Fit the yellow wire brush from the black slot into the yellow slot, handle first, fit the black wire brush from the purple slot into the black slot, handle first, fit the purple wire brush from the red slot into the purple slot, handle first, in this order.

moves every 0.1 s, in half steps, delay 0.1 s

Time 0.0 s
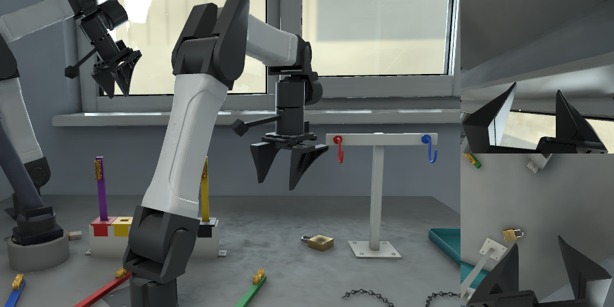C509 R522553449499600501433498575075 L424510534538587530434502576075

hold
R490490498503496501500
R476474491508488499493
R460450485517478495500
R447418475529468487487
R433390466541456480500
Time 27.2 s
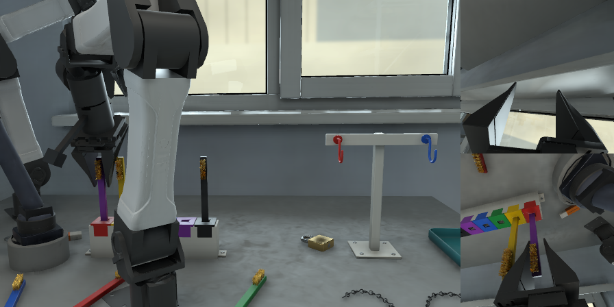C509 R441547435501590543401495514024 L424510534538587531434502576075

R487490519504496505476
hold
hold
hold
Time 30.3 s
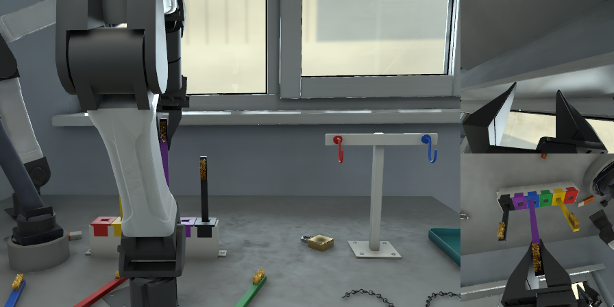C509 R472530429491588547400491498011 L424510534538587531434502576075

R500486515
hold
R500488511504498500500
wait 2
R506490515504502500500
R514492516503506501500
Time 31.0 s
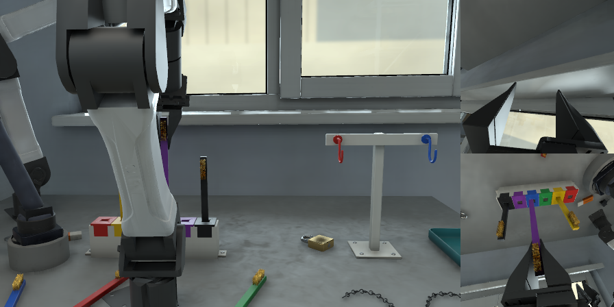C509 R472529429490588547400491497011 L424510534538587531434502576075

R526494519501512502500
R534494522500516500500
R538494522501518502500
R536494521501516502500
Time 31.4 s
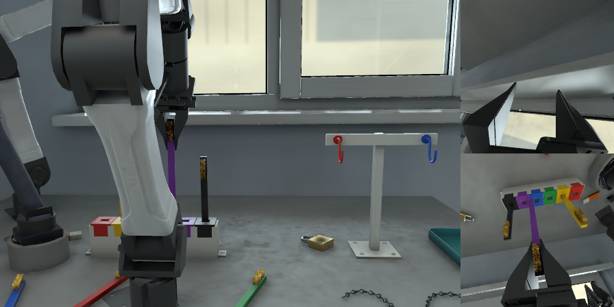C509 R475530430494589546401491505011 L424510534538587531434502576075

R530492519501512502500
R520492520503506501500
R510490517
hold
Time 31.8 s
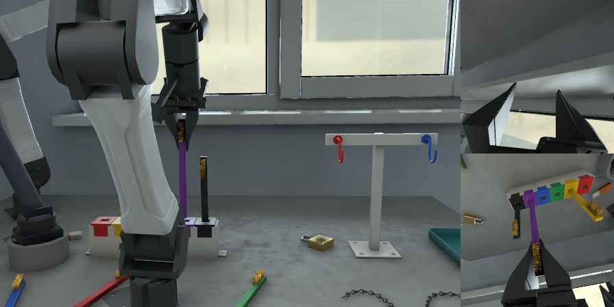C509 R480531431497590544401491513011 L424510534538587531434502576075

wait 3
R499492518503496501500
R498498525499494503500
R498502529497494503500
R499506531495494504500
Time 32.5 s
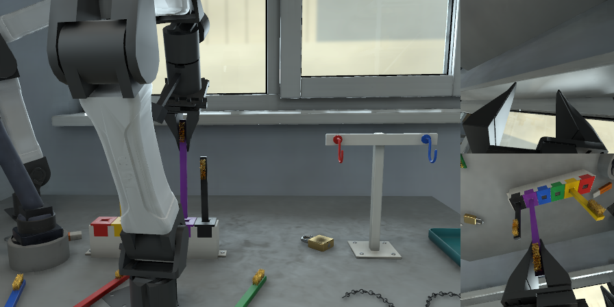C509 R480531432497590543401491513011 L424510534538587531434502576075

R505504531495496504500
R509502531497498503500
R508504529497500503500
R509504526497500503500
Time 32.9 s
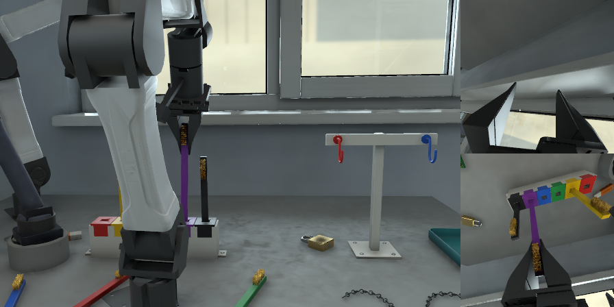C509 R480533435496592538401490513011 L424510534538587531434502576075

hold
hold
hold
hold
